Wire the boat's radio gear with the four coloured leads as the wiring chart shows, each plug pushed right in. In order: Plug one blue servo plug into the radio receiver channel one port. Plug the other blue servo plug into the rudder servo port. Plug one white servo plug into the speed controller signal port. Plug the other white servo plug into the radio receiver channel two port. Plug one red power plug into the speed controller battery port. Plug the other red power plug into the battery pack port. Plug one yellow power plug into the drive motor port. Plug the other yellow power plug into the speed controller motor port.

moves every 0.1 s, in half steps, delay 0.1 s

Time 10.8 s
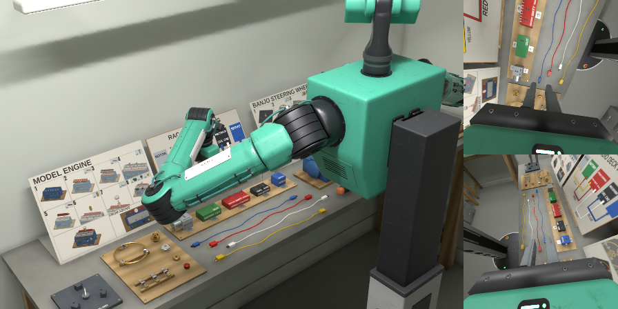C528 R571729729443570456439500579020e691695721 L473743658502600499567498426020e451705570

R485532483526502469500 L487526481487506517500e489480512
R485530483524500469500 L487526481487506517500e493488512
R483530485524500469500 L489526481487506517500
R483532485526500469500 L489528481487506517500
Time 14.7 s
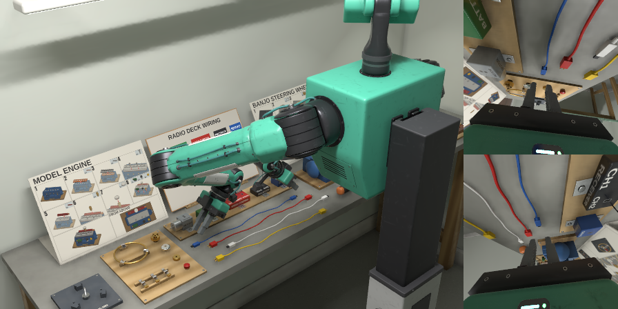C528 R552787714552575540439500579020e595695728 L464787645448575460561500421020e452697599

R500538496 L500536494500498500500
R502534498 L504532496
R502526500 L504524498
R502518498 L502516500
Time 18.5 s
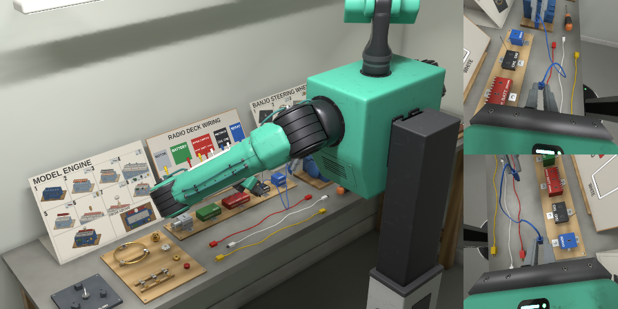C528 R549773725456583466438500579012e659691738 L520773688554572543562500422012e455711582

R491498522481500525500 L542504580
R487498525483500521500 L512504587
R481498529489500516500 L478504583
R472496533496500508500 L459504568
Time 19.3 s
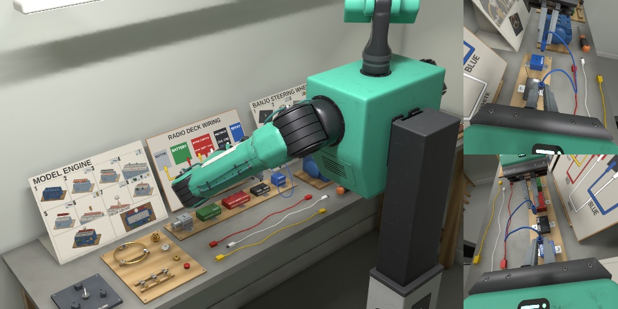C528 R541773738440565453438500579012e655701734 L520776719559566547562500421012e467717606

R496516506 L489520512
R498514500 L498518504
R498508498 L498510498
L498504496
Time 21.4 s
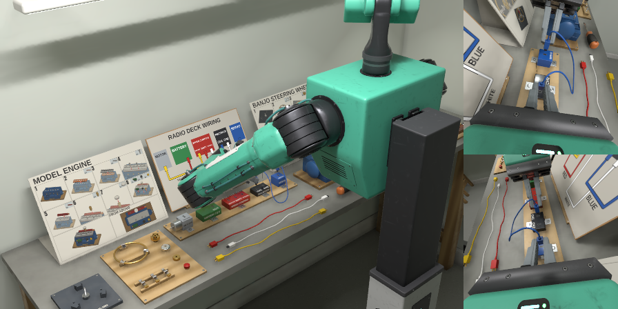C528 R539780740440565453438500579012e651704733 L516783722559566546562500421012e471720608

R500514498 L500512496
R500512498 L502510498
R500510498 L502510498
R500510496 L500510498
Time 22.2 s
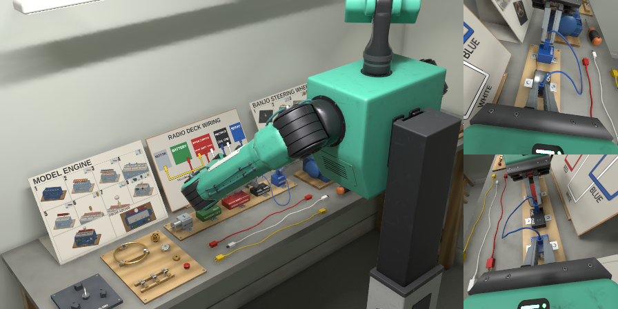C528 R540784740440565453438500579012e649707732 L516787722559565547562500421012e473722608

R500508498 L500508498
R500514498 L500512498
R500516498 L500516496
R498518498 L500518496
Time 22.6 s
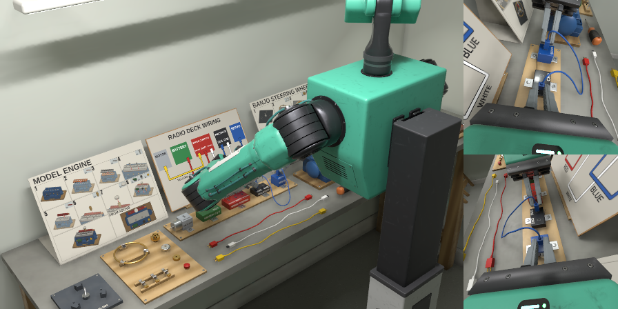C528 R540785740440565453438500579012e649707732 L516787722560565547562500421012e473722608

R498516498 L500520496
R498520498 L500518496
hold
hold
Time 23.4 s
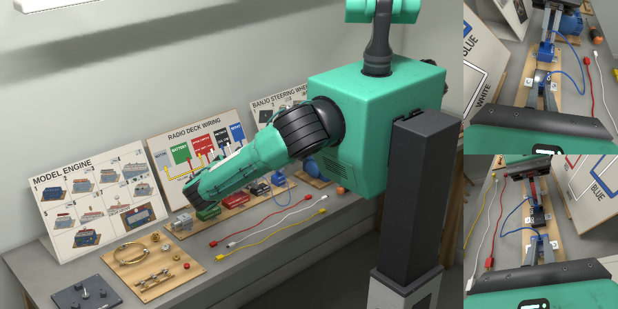C528 R540786740440565452438500578012e648708731 L516788722559565547562500422012e474722608

hold
hold
R498498498500500500516 L498494496500500498516
hold
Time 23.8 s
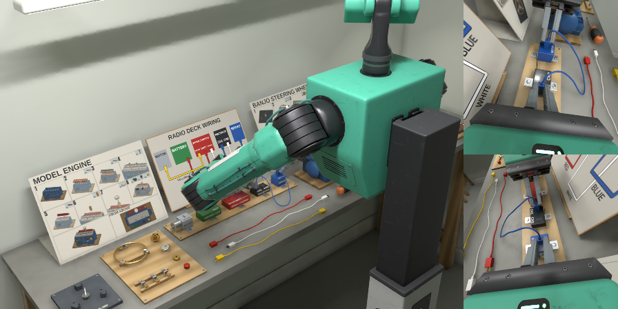C528 R540786740441565453438501579012e649707732 L516788722559566547562500422012e473722608

hold
hold
L502498498
hold
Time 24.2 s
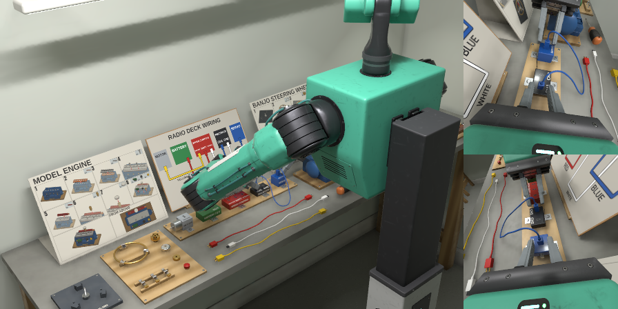C528 R539786740441565453438501578028e648708732 L516788721560566546562499422028e473722608

hold
hold
R512480505 L491484488
R524462509 L483466479
R526448499 L491450476
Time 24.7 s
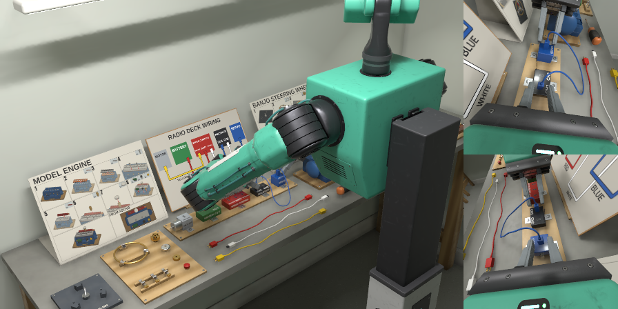C528 R540785740441565452438501578028e650707732 L516787721560565546562499422028e472721607

R525444479 L507444472
R538458456 L528456455
R553478436502500498500e562470501 L543474438500500502500
R551488438508500490500 L545486428496500508500
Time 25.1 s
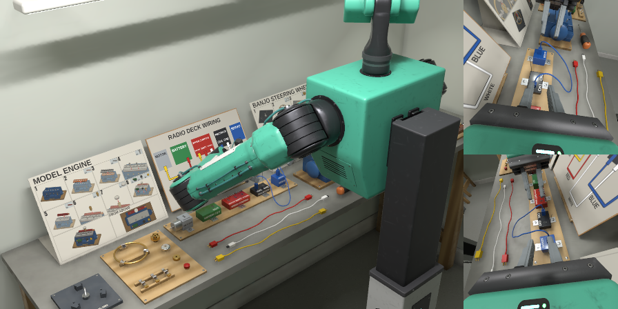C528 R545775739441565453438500579028e660700733 L515777716559566547562499422028e465717600

R540492454515500481500 L539490430487500515500
R530494467519500475500 L529492433481502521500
R525496475521500473500 L517494437477502525500
R525496475523500471500 L501496438477500527500
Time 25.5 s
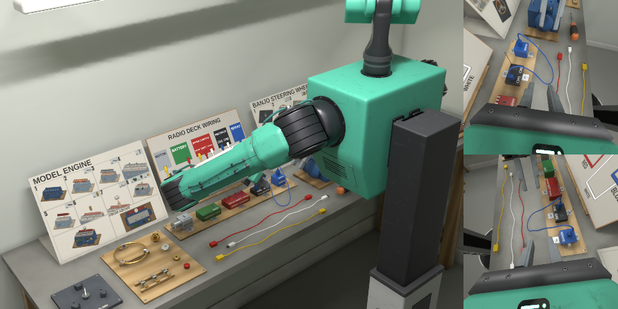C528 R556772727449576460439500579028e668691735 L525774699552575541562500422028e459712594

R527496475524500469500 L491496437477500529500
R527496475524500469500 L483496437477500529500
R527496477524500469492 L475496439475500527492e485466511
R527498479524500469500 L469498442475500527500
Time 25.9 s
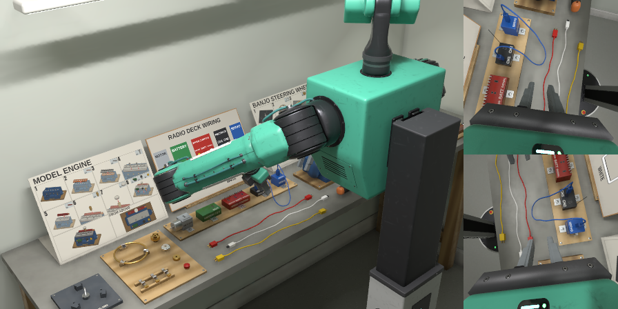C528 R562772722468591475438500579028e665684738 L523774686534590527562500422028e455706595

R527500481525500471500 L464498448477500529500
R529500483525500471500 L464498448477500529500
R531500483524500469500 L465496446475500527500
R531502485524500469500 L465496446475500527500
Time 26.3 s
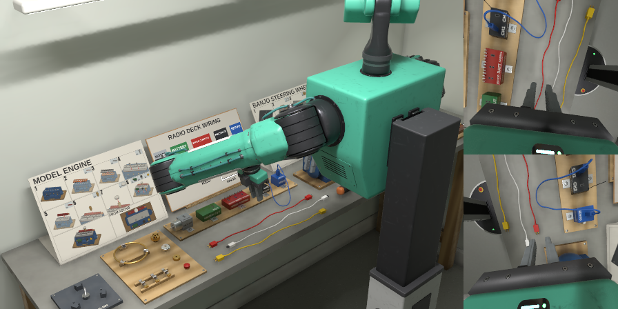C528 R567772718487599490439500579020e658682741 L516774676516598513563500422020e452700597

R531504487523500471500 L465498446475500529500
R529508487523500471500 L465498446475502529500
R527512487524500469500 L467498446475500529500
R525516489526500469500 L466500448477500529500
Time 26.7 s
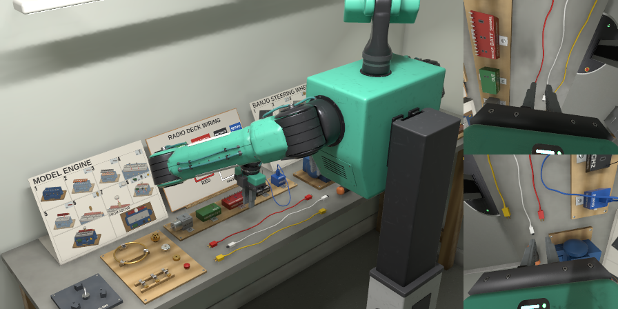C528 R574773715512599509439500579020e648684742 L507773663492599493563500422020e451696600

R521518489526500469500 L466502448477500527500
R517522489524500469500 L466508448475500527500
R514524491523500471500 L470516451477500529500
R512524493521500473500e429526483 L478522459479500527500
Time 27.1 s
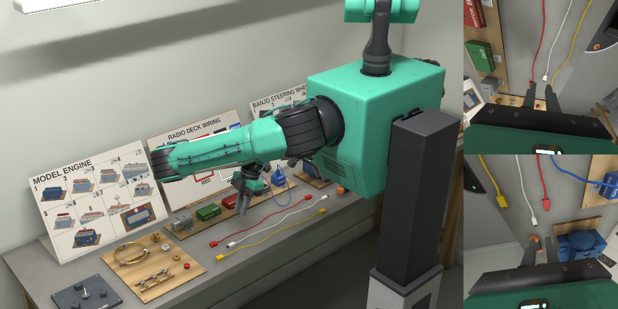C528 R578777713534590526439500579020e633689741 L499774652472593477563499422020e452695603

R510522492519500475500e433524481 L484528465481500523500e519512531
R506518494517500479500 L489530473483500519500e518504539
R504518494515500483500 L493528482485500517500e520498545
R504518494511498486500 L495528486491500512500e517502531
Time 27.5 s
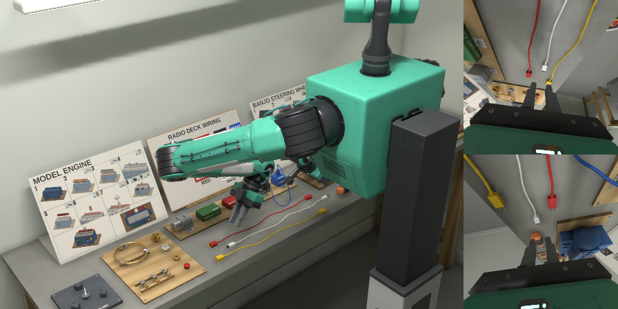C528 R580782712550577539439500579020e620694737 L495780645456582464563500422020e456697609

R504518496508498490500 L499528488496500506500
R504514496 L501522488
R504512496 L498512492
R502506498 L498504496
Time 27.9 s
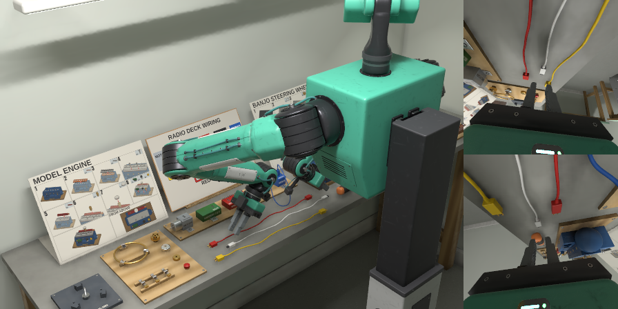C528 R581786712556571544438500578020e614698734 L494786642451578460563500422020e458698613

hold
hold
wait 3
L502500500
hold
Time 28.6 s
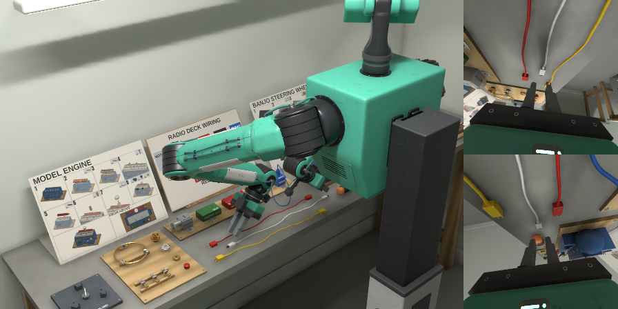C528 R581787712555571544438500578020e614698734 L493787642451578460563500422020e458698613

hold
hold
R502516498 L500516498500502500500
R500532498 L498534498500504500500
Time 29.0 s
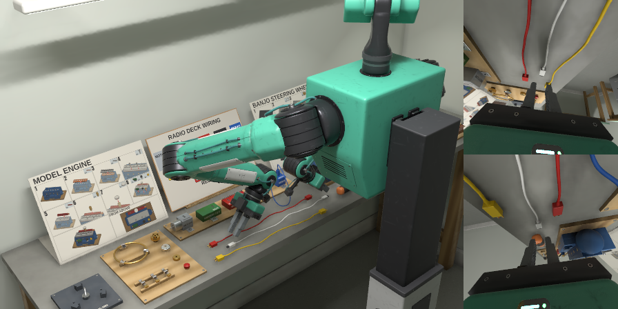C528 R581787712555571544438500578020e614698734 L493787642451578460563500422020e458699613

R500536498 L500538496
R500532498 L500534498
R502526498 L502526500
R502518500 L502518498
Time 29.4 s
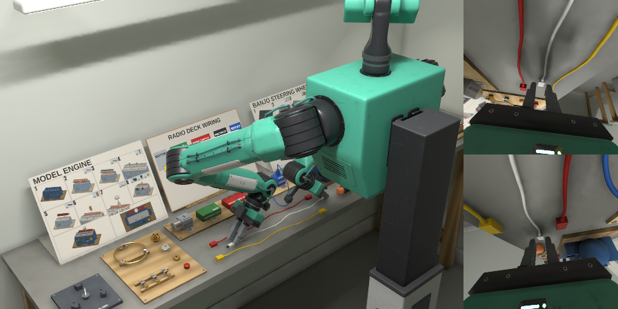C528 R581796711556571544438500578020e613702732 L493795642450578461561500421020e461702613

hold
L500502498
R500498498502500500480 L502498500500500500480
L502498498
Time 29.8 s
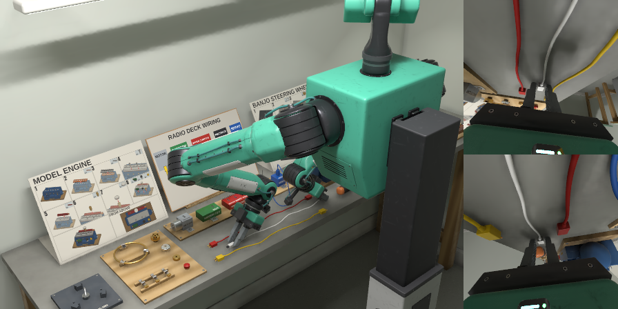C528 R581797712555571544438500578018e613704731 L493797642450578461561500421020e462704613

R502500498
hold
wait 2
R500482496496500506500 L504480502504500496500
R496464494492500510500 L508458506508500492500
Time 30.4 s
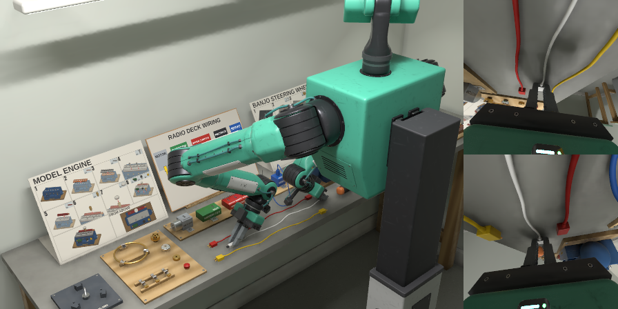C528 R581797711556570544438500578012e612704731 L493797642450578461561500421012e462704613

R492452494485500517500 L510446508515500483500
R492448492481500523500 L512444511519500475500
R488448491479500527500 L513446519521500473500
R482450493477500529500 L515450527523500473500
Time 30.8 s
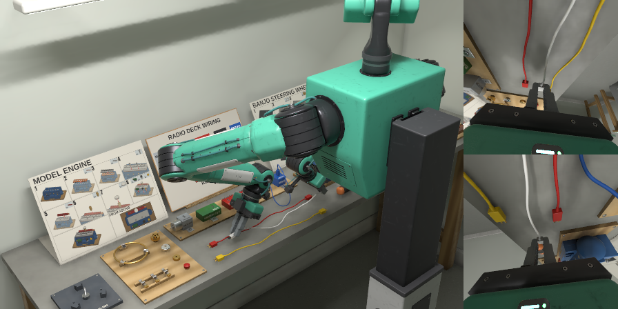C528 R579788710546581537438500578012e620696736 L495787644461587469561500421012e455697607

R476454497477500529500 L516458533523500471500
R472460497477500529500 L516464539523500471500
R466464496477500529500 L516470543525500471500
R464470498477500529500 L518474543526500469500
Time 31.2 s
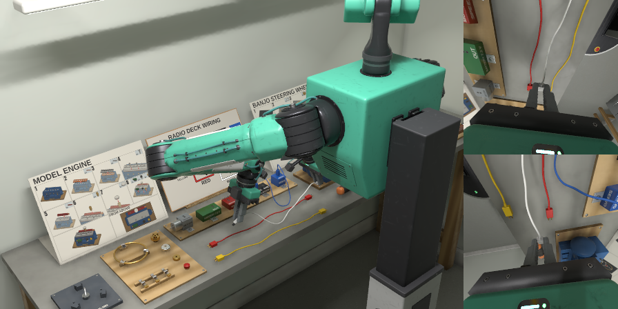C528 R574778710526594522438499578012e633689741 L499778651481597485561500421012e449690598

R462474498477500529500 L518476541524500469500
R462476498477500529500 L518478543523500471500
R462478498477500529500 L518480543525500471500
R460482496477500529500 L520482543525500471500
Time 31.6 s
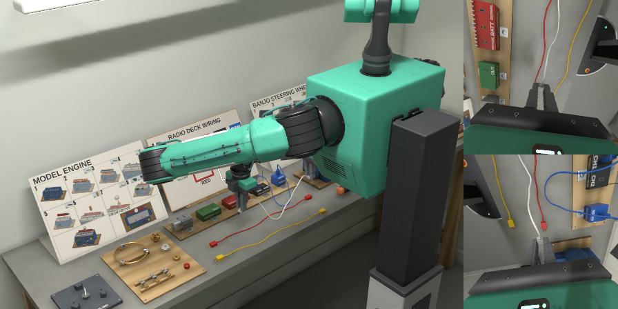C528 R566773710505600505438499579012e643685742 L503773661503600502562500421012e446689591

R460486494477500529500 L520486543525500471500
R460490494477500529500 L522492541523502471500
R460494492477500529500 L524494539523500471500
R462500490477500529500 L524498539525500471500
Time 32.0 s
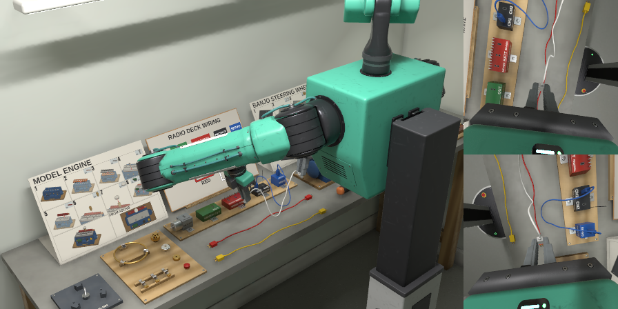C528 R558770709486599490438500579012e651686741 L507770670523596518562500421012e446691585

R463504488476500531500 L526502539526500469500
R465510486477500529500 L528506537524500469500e510528492
R464512490477500529500 L528510535523500471500e514532497
R462512500477500529500 L524512539523500471500
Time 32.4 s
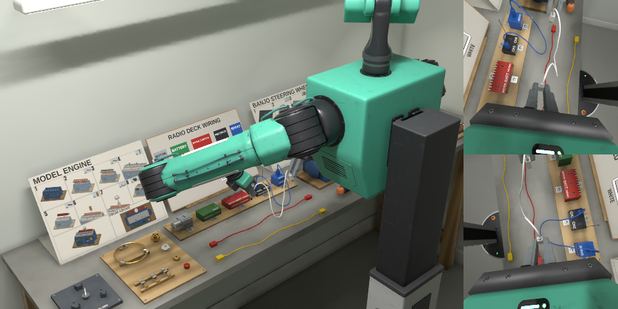C528 R548771707463588471438500579012e655691739 L513770679546582535561500421012e448697582

R461512510477500529500 L516514549523500473500
R457512520481500527500 L503512558519500479500
R448512538489502516500e466532490 L485510569511500488500
R441512553496502506500e444520499 L468508577
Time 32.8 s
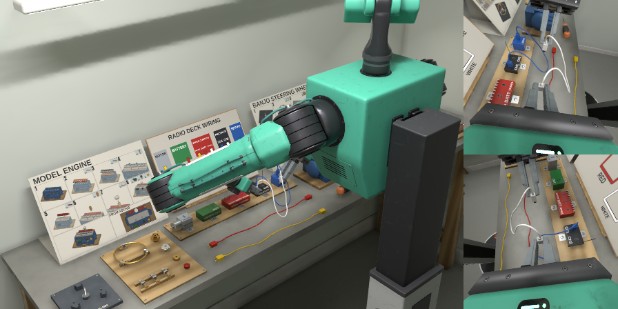C528 R539774709446573458438500579012e656699735 L516773690560565546561500421012e453706583

R443508559 L457506570
R453506554 L455502558
R462504544 L460502546
R470506535 L468504537
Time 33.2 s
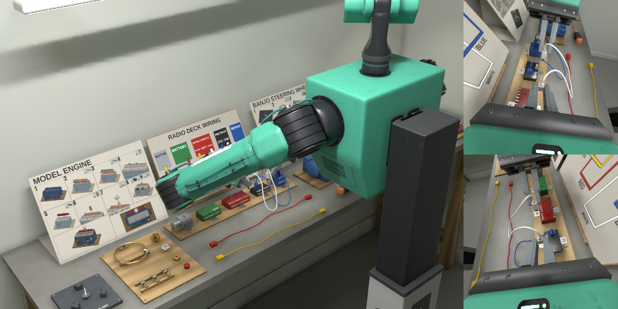C528 R529776721444570456439500579012e645702735 L509775705561563547561500421012e457710594

R481514523 L479512525
R489520512 L489520514
R496518504 L496520504
R500512500 L500510498
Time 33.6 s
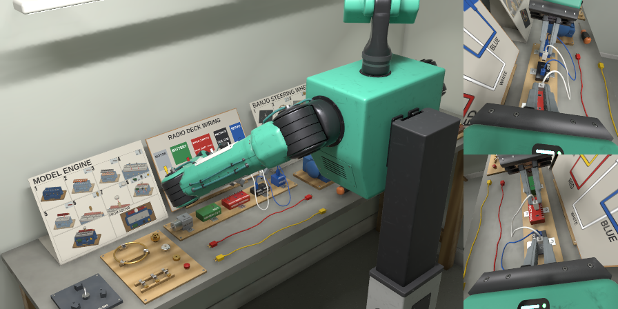C528 R523779728444571457439500579012e638705734 L503778712561563547561500421012e461712599

L502504496
L502500498
hold
hold
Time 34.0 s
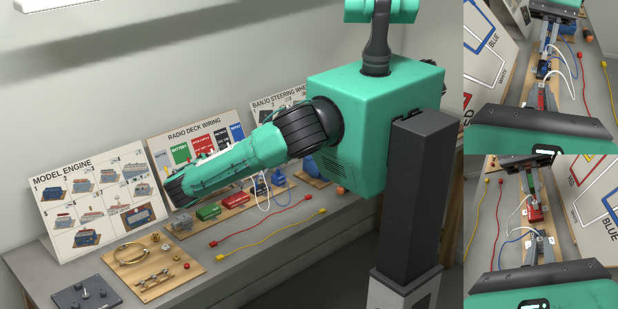C528 R523782728444571457439500579012e638706733 L503780713561563548561500421012e461713600

hold
hold
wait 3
R506508496500498500500 L502506490500498498500
R512518495 L503514484
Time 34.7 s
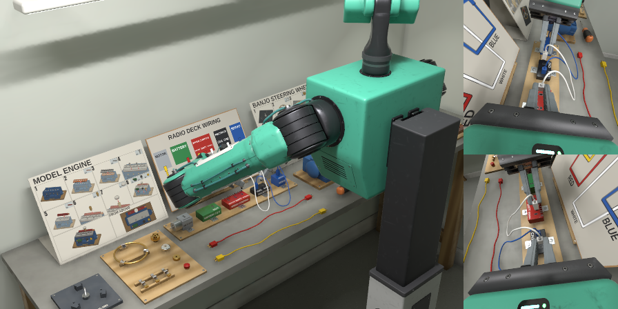C528 R523782728444571457439500579012e638706733 L503780713561563548561500421012e461713600

R510520494500498502500 L503518488
R504514498 L502514494
R502514498 L504514498
R502512498 L500512498
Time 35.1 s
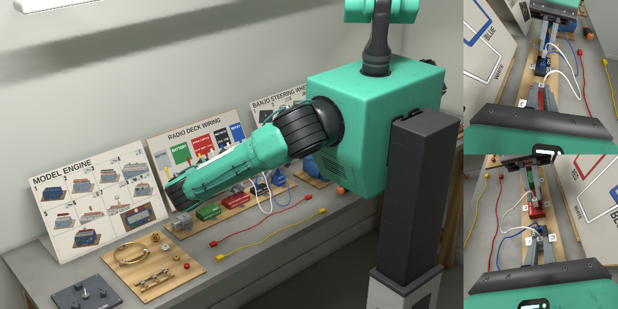C528 R524786728444570456438500578012e638708732 L503784711561563548562500421012e462715598

R500510498 L500510498
R500508498 L500508498
R500508498 L500508498
hold
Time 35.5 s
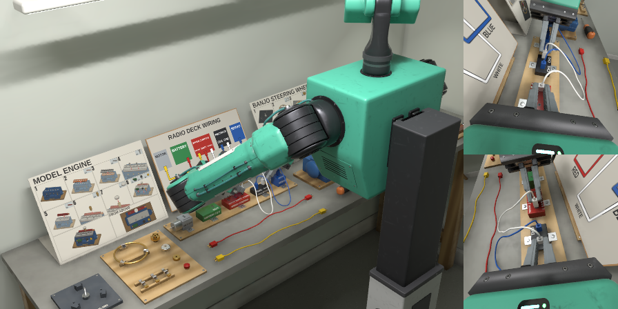C528 R524788728444570456438500578012e637710731 L503786711561562548562500422012e464717598

hold
hold
R500508498 L502508496
R500514498 L502512496
R500516498 L502516496
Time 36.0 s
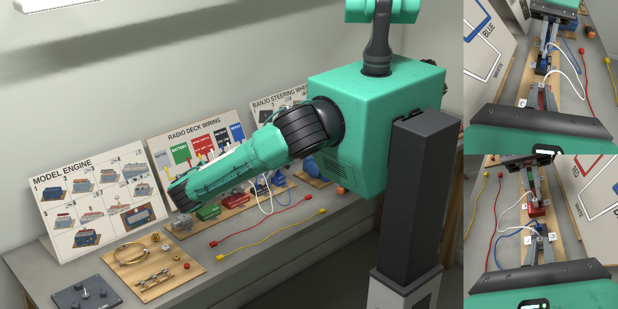C528 R524788728444570456438500578012e637710731 L503786711561562549562500422012e464717599

R500520498 L502520496
R500518498 L502520496
R500520498 L502518496
hold
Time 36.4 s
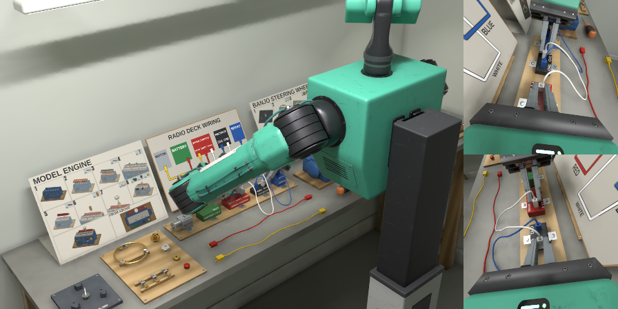C528 R524789728444570456438499578012e637711730 L503787711561562549562500422012e465718599

hold
R500510498 L502510496
R502502498 L502500496
R502498498 L502498496
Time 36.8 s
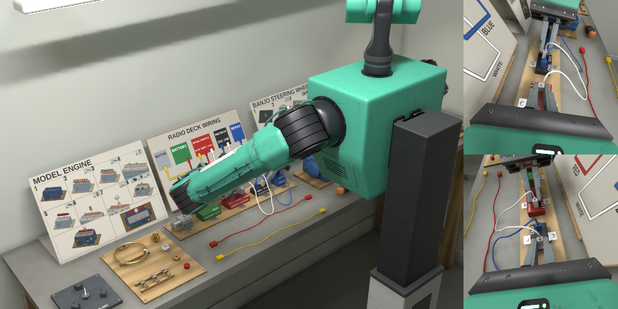C528 R524789728444569456438499578012e636711730 L503787711561562549562500422012e465718599

L502496496
hold
hold
R500498498500500498516 L500496496500500500516
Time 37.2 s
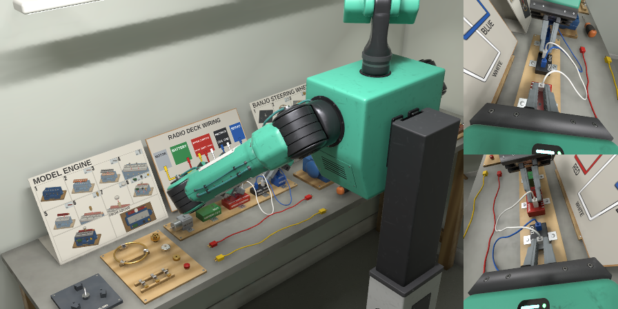C528 R524789728444570456438500578012e637710731 L503787711561563548562500422012e464717599

hold
hold
hold
hold
hold
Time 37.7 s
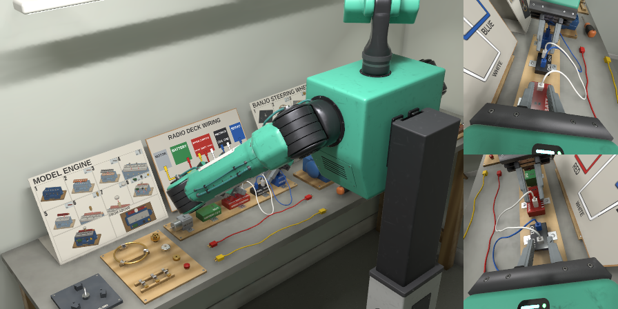C528 R524789728445570456438500578028e637710731 L503787711561563548562500422028e464717598

R512482505 L492482490
R522464509 L485466479
R522450503 L491450474
R521444487 L509442470
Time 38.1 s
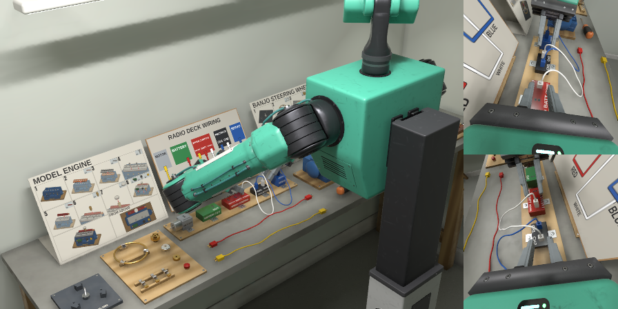C528 R527784729445571456438500578028e640708732 L501782708561563548562500422028e461715596

R534456464 L530454451
R549472446502500500500 L543474432500502502500e474476451
R553484444506500494500 L538488426494502510500
R546490456511500484500 L519490433485500517500
